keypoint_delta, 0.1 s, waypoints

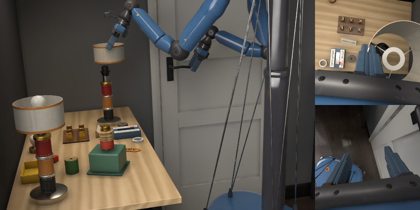R 182 415 2315, -48 87 12, -10 -19 98, 68. L -250 248 2031, -55 83 -8, -13 1 99, 4. Base. Camera 659, -1 26 96, 100 4 0

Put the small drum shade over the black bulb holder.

R500500500500501495499500504 L475517484499500508501500499 B500500500
